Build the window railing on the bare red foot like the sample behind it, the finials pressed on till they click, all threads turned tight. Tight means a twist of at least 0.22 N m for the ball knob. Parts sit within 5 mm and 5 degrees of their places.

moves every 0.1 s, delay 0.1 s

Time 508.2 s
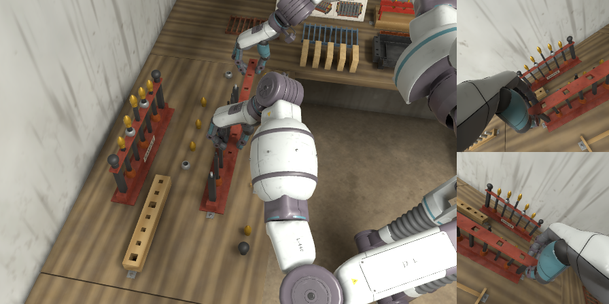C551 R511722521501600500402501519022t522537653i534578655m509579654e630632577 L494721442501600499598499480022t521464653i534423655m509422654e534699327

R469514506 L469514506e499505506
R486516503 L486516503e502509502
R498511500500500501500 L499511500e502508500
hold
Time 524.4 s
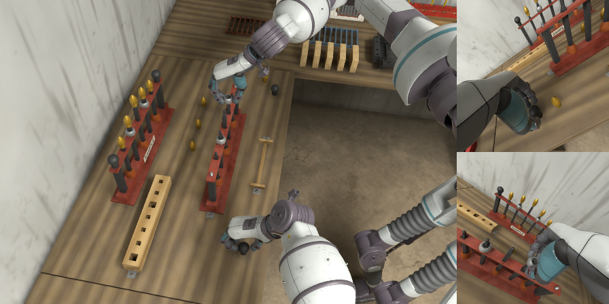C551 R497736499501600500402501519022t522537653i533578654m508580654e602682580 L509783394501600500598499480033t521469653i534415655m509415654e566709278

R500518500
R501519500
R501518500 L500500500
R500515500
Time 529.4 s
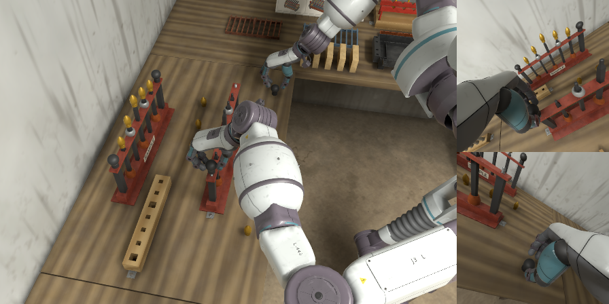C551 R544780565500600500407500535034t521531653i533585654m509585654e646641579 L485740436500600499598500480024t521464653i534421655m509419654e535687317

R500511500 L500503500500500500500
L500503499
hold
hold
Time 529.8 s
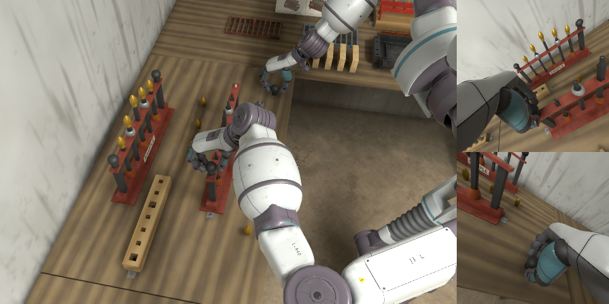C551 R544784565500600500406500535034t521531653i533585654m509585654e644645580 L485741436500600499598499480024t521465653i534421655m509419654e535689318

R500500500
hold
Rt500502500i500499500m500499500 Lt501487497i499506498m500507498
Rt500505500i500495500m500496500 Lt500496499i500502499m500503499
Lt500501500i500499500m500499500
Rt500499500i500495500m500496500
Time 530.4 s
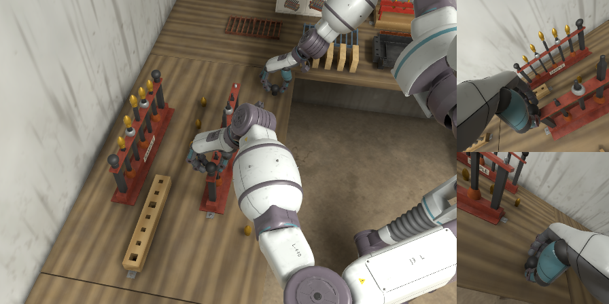C551 R544784565500600500406500535030t521533653i534582655m509583654e644645580 L485741436500600499598500480026t521466653i534420654m509418655e535689317

Rt500499500i500498500m500501500 Li500499500m500499500
Rt500507498i500498499m499498499 Lt500501500i500499500m500499500
Rt501516496i499495498m499495498 Lt500502500i500497500m500497500
Rt502518496i499494498m499493498
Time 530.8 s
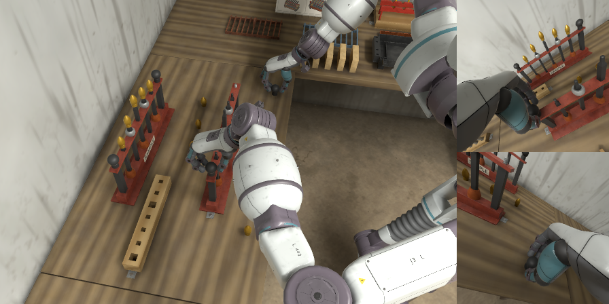C551 R544784565500600500406500535028t521533653i534580654m509582654e644645580 L485741436500600499598500480029t521467653i534419655m509416655e535689317

R500500500t501512498i499494499m500494499 Lm500499500
Li500498500
Rm500494498
Rt501513497i499494498 Li499499500
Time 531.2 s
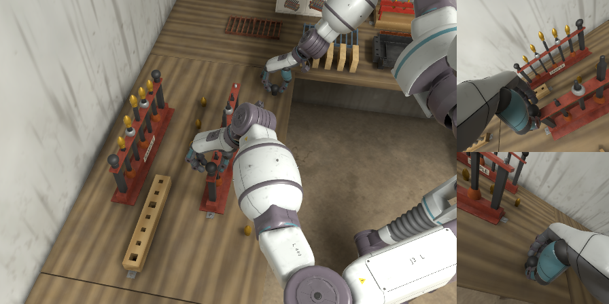C551 R544784565500600500406500535026t521535653i534580655m509582654e644645580 L485741436500600499598499480033t521468653i534416655m509415655e535688317

hold
hold
R498487498500501500500t501514496i499494498
R494474495500502500500m500494498
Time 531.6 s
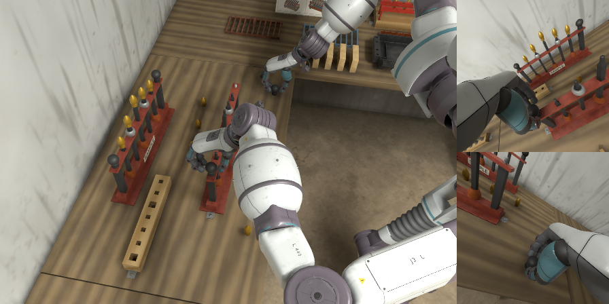C551 R544783565500600500407501536026t521535653i534580654m509582654e644644580 L485741436500600499598499480033t521469653i533415655m509415655e535689317

R485463486500504500500t502516496i499493498
R474459476500507500500i499492498m500492497
R466456470500509499500t502517495 L500501500
R463455468500509499500
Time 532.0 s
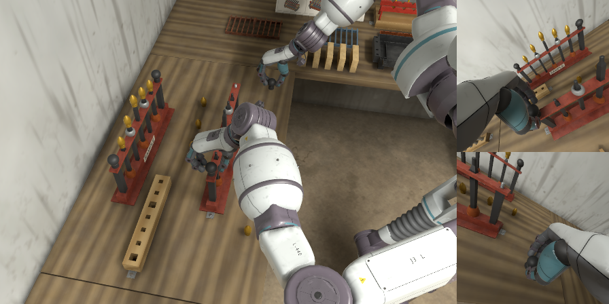C551 R536768558500600500410500543025t521535653i534580654m509582654e642638578 L485741436500600499598500480033t521469653i533415655m509415655e535689318

R464453468500509500500e484510503
R464452468500509500500e483518506
R463453468500510500500
R462458467500509500500
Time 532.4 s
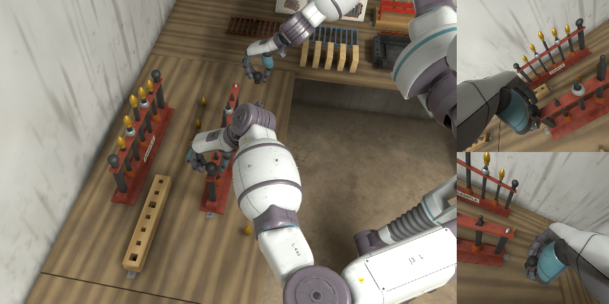C551 R523750547501600500416501554025t522536653i534580654m509582654e637642580 L485741436500600499598499480033t521469653i533415655m509415655e535689318

R463468468500508500500
R467479473500507500500
R477494482500505500500
R487504490
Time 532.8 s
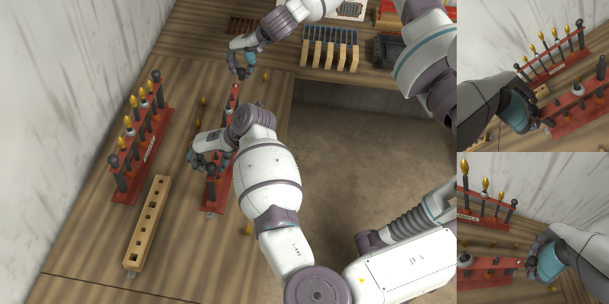C551 R506736533501600500424501565025t522536653i534580654m509582654e618661583 L485742436500600499598499480033t521469653i533415655m509415655e535689318

R495506495
hold
hold
hold
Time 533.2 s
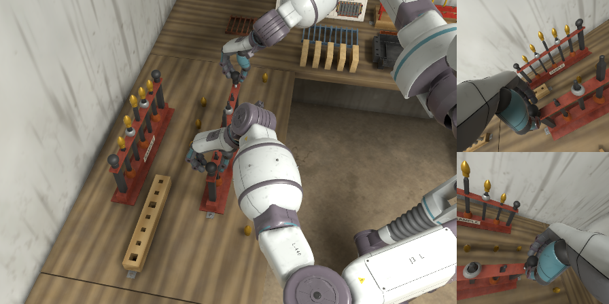C551 R504738531501600500424501565025t522536653i534580654m509582654e616663583 L485741436500600499598499480033t521469653i533415655m509415655e535689318

R501503500500501501500
R501505501
R501506500
R500504500
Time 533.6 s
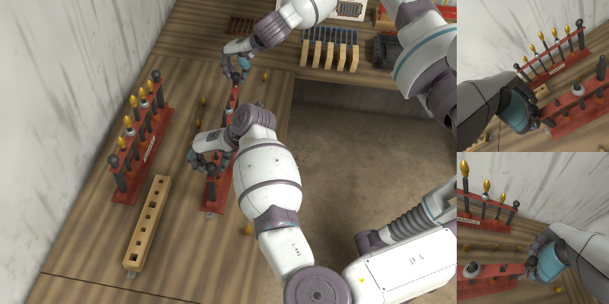C551 R504739531500600500425500566025t522536653i534580654m509582654e616663583 L485741436500600499598499480033t521469653i533415655m509415655e535689318

R500504500
R500503500
hold
hold
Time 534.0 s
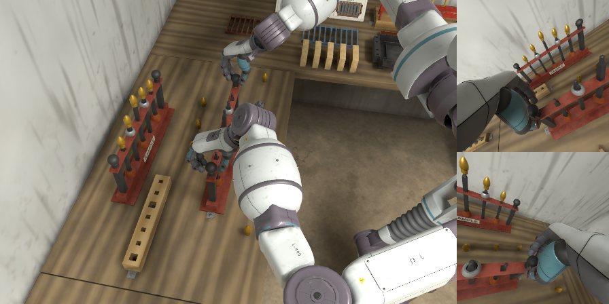C551 R504741531500600500425500566025t522536653i534580654m509582654e615664583 L485741436500600499598499480033t521469653i533415655m509415655e535689318

hold
R500501501t500508498i499496499m500496498 L500500499500489498500t501501500
R500502501501500500500t500501500i500499500m500499500 L499501498500475496500e493501520
Rt500499500i500501500m500501500 L499501499501462494500
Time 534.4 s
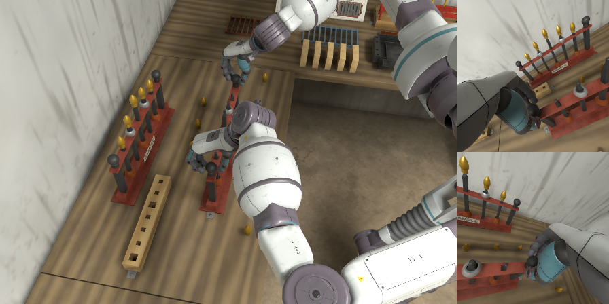C551 R504741531500600500425500566026t522535653i534581654m509582654e615664583 L485741435502600500600498491034t521469653i533415655m509415655e535689319

R500501501500498500500 L499500500501453493500e489502540
R500501501499488498500t500500499i500501500m500501500 L500501500502448493500e487480542
R500500502498477497500t500499500i500502500m500502500 L499499500502448493500e487456539
R500499502497469496500t500499500i500503500m500503500 L500498498502454495500e491452530
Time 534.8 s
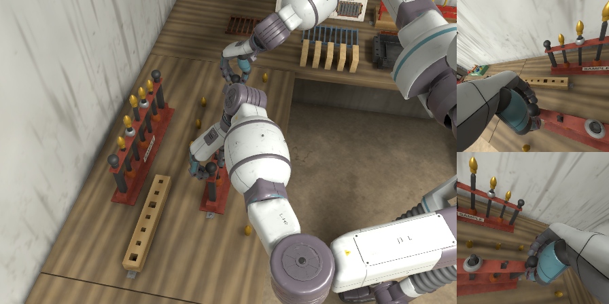C551 R504742531503600500415503552030t522533653i534582655m509584654e619660583 L485742436511599510577486562034t522470653i533415655m509415655e529682337

R500499501497465495500t500499500i500502500m500501500 L500497498503461496500e495457523
R499499500498464495500 L500498498503465497500e498465518
R498499500498464495500t500499500 L500499498504466497500e499474514
R497499501499465495500 L500500498504467498500e499483512
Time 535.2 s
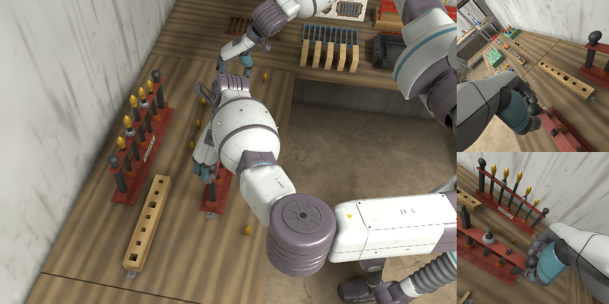C551 R505742531511599501401511504033t522532653i534584655m509585654e623654582 L485741435507598520533479592034t522470653i533415655m509415655e528668344

R498499501499466495500i500501500 L500500499504468498500e500489507
R498498499500465495500 L500499499503478499500
R499499499501464495500t500499500
R499500498502463495500 L501501500500499499500
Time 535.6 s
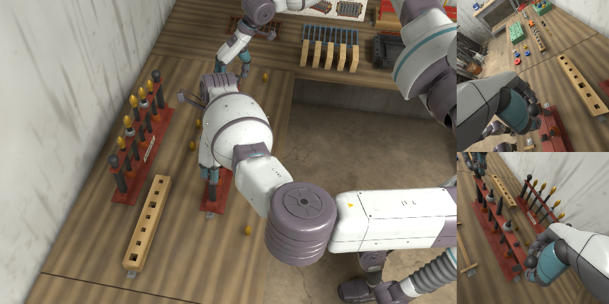C551 R504741532516598508410518461033t521531653i534585655m509585654e621656582 L485741435500597526502474597034t522470653i533415655m509415655e528665346

R498499498503459495500m500501500
R499500498504454495500
R500500498503449497500 L499500500
R502500498502446498500
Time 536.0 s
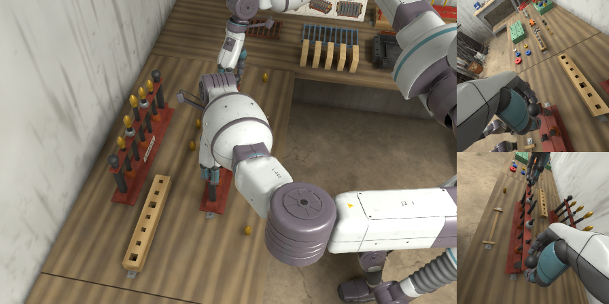C551 R504741532510597524459526412035t521531653i534585655m509586654e610670582 L485741435501597526502474597034t522470653i533415655m509415655e528666346

R502500498501445499500
R502500499501445499500
R503500500501445499500
R502500501501445499500
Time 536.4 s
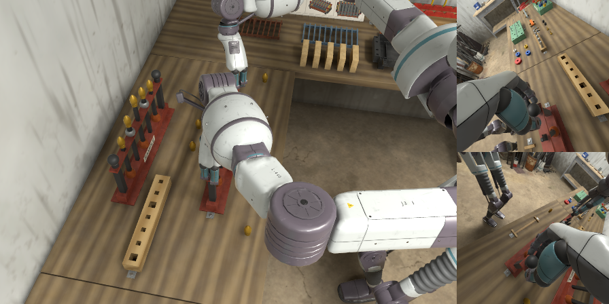C551 R504741531489596524535526410035t521531653i534586655m509586654e599682579 L485741435501597526502474597034t522470653i533415655m509415655e528666346

R502500501501445499500e474520490
R502500501502445499500 Le500496501
R502499502502445499500
R501500502502446499500
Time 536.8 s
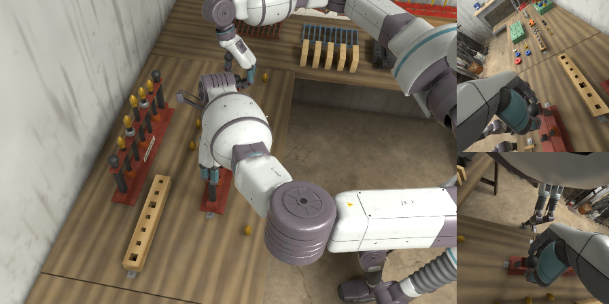C551 R504741531475596509589526463035t521531653i534586655m509586654e591688576 L485741435501597526502474597034t522470653i533415655m509415655e528664346

R501500501502460499500
R500500500502481499500
hold
hold
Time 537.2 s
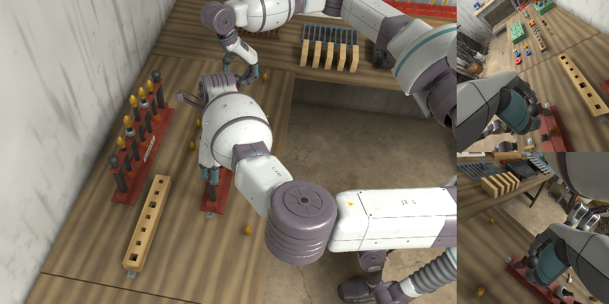C551 R504741531474597501597526498035t521531653i534586655m509586654e589690575 L485741435501597526502474597034t522470653i533415655m509415655e528665346

R501500501500500500500 Li500501500m500501500
R501500500t500503500i500496500m500497500 Lt500497500i500504500m500505500
R501500500501500500500t500504500i500495500m500495500 Lt500495500i500505500
Ri500495500
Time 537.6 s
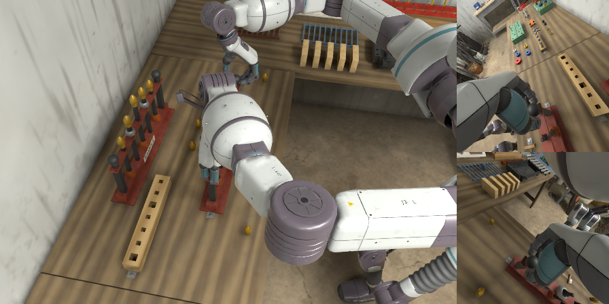C551 R504741531474597501597526498030t521533653i534583655m509583654e589690575 L485741435501597526502474597029t522467653i534417655m509418655e528665346

R500500500500502500500t500500501i499499500m501500500 L500500500500502501500m500503499
R500500500500512500500t501517495i498491497m500493497 L499500500500511501500t501486496i499508497m500508496
R500500499500524501500t504535487i497483494m499485493 L499500500500524500500t502474491i498514495m499513494
R499500498500539501500t505542482i497479492m498480491 L498500500500539500500t502476492e503490485
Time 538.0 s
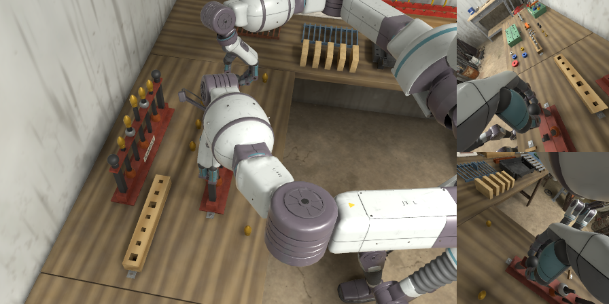C551 R504741531475597505596526487026t521535653i533581654m509582654e589690575 L485741435503597525513474596025t522465653i534419654m509420654e528664345

R499500498499550500500t505537485i498481494m499482493 L498499500500550500500t501479494i499512497m499511496
R498500498499555500500i498480494m499481493 L498499500500555500500t502475492i498514496m500512495e505490476
R498500498499556501500t505534487i498481494m499482493 L499499501500556500500
R498500499499556501500t504529489i497484495m499484494 L499499501500556501500m500513495e506497473
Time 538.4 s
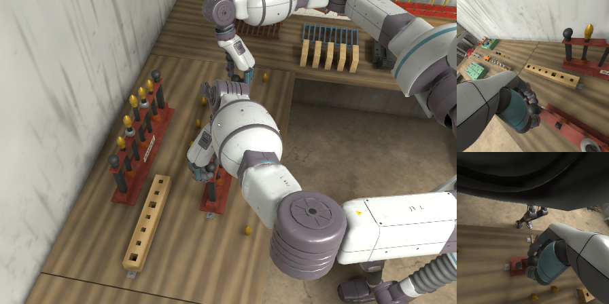C551 R504741531485596523555527421024t521537652i535580654m508581654e595686578 L485741435522597514579474555023t522464652i534420654m509421654e530660335

R498500500499555501500t504525492i497488496m500488496 L499499502501556501500t501477493m500512496
R497500501499554501500t503519494i498491497m500490497 L499499502501555500500t501478493i498513496e507499474
R498500501499552501500t502514496i498493498m500493498 L499499502501552500500t501480494i499512497m500510496e507488481
R498500502499549502500t502512497i498493498m500493498 L500499502501549500500t501482495i499511497m500509497e507475489
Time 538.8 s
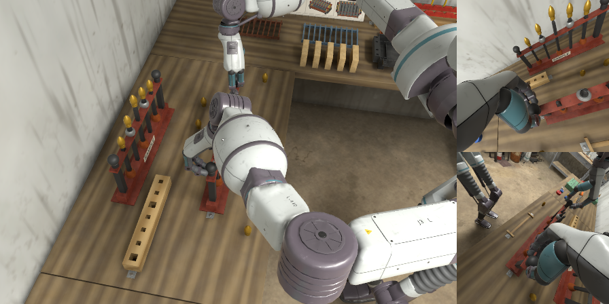C551 R504741531506596527482528406025t521536652i534580654m509582654e605675581 L485742435526596494595474481023t522464653i534420654m509421654e533658326

R499500502499545502500 L500499502501545500500t500483496i498510498e505484492
R499500502499543502500t502517496i498491498m500491497 L500499502501543500500t500486496i498509498m500508497
R499500502499543501500t503521494i498489497m500489496e519478502 L500499502501543500500t500487497i498508498m500507498
R499500502500543501500t503522493 L501500501501543499500t500489497i499507498m500506498
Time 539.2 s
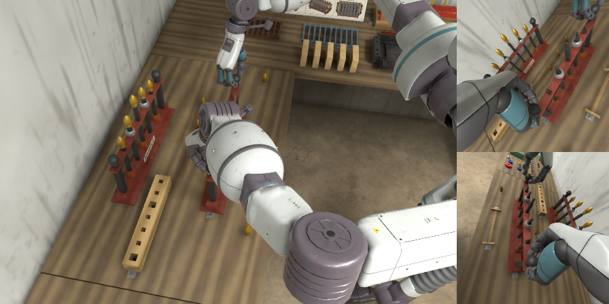C551 R504742532521596518428527436025t521536653i534580654m509581654e613665582 L485741435517596479564474427024t522464653i534420655m509421655e534658323

R499500502500543501500t503521494 L501499501500543499500t500492498i499505498m500504498e497522501
R500500503500543502500t502520494i499490497m500490496 L501499501500543500500t499494499i499504499m500504499
R500500503500543502500t502519494 L502500501500543500500t499495499m500503499e496522508
R501500502500544501500t502518495 L502500500500544499500t499492498i499506499m500505498
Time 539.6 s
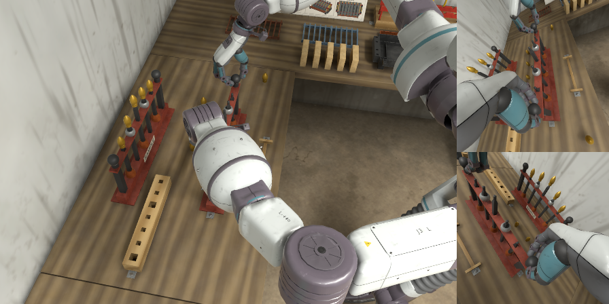C551 R504741532526596503404526491025t521536653i535580654m509581654e617660582 L484741435502596474508474404025t522465653i534419655m509420655e532667325

R500500502500544501500i498491498 L502500500500545499500e494516519
R500500502500546501500m499491497 L501500500499547500500t500493498
R501500502500549500500 L502500500499549500500
R502500502501551500500t502516496 L502500499499551500500t500495499m500504499e494508527
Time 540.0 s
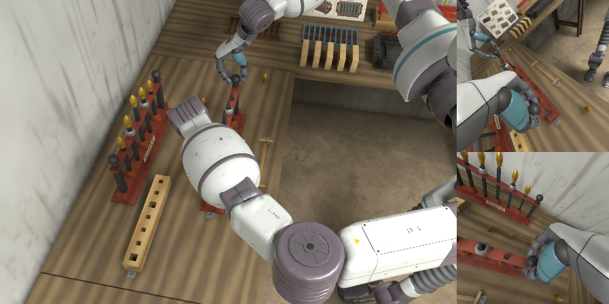C551 R504741532523597488415526546025t522536653i535580655m509581654e615661582 L484741435487597477453474416024t521464653i534419655m509420655e530673330

R502500502501553500500t501515496i498492497m500492497 L502500498499554500500t500493498m500505498
R503500501501555500500 L501500498499556500500t501491498i499507498m500506498e495499530
R503500501501556500500t501514496i498493498m500493497 L501500498499556500500
R502500500501556500500t501516496i498492498m500492497 L500500498498556500500t501489498i499507498e497492525
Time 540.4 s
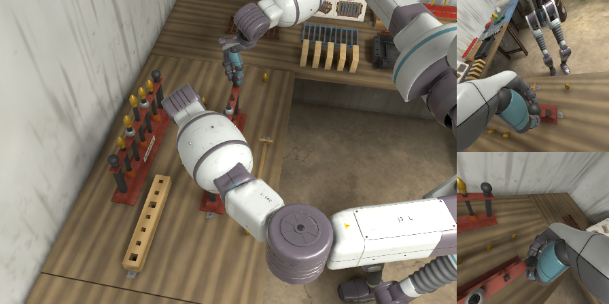C551 R504741532504597475482525595025t522535653i534580654m509581654e605676581 L485741435474597497405474484024t521465653i534419655m509420655e528676344

R502500499500556499500t501519495i498491498m500491497e471536491 L500500497498556500500
R502500499500547499500t502520494 L500500497499556501500
R501500499501526499500 L499500498499556501500t501491497m500505498e500488508
Rt502518495m500492497 L499500498499547500500t501492498i499505498m500504498
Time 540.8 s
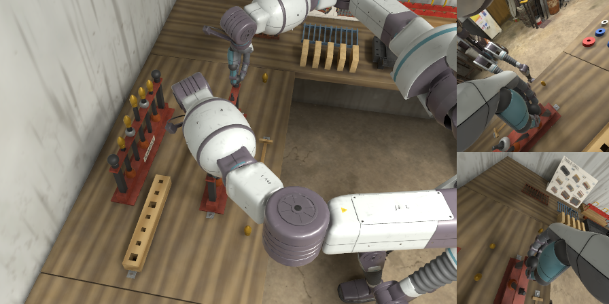C551 R504741532487597478542526587025t521536653i534580655m509581654e596686578 L485742435480596516424474559024t521465653i534420655m509421655e527672349

R501500499500501499500t502516496i499492498 L500499499499526500500t501493499i499505499m500503499
R500500500t502515496 Lt501492499i499506499m500504499
Rt501514496i499493498m500493497 Lt501487497i498508498m500506498
Lt501488497
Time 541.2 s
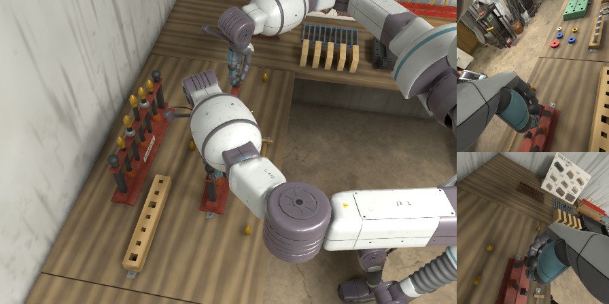C551 R504741532488597478543525587025t522535653i534580655m509581654e595686578 L485741435484597520440474575024t522465653i534419655m509421655e527670350

Rt501511497i499495498m500495498 Lt501492498i499505498m500504498
R500500499t500504499i499498499m500498499 L500500501t500497500i500502500m500501500
R499500499500499499500t500499500i500501500m500500501 L499500501499499500500t500501500i501500500m500499500
R499500500500489499500m500501500 L500500501499490500500i500499500
R498500500500477500500t500499500 L500500501500478500500t500501500m500499500e500503500
